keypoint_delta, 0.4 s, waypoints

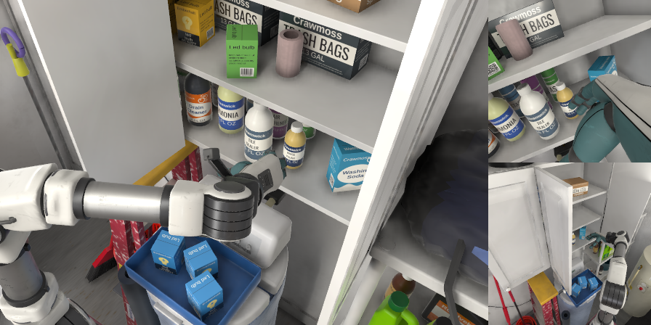R 10 619 581, -34 62 71, 90 1 43, 88, tips 15 -5 124, 21 99 126, 4 98 126, -13 99 122. Camera 1991, 1 73 69, 100 -1 0

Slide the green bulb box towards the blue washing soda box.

R490409558534482550540480503i500500500m500500500r500501500
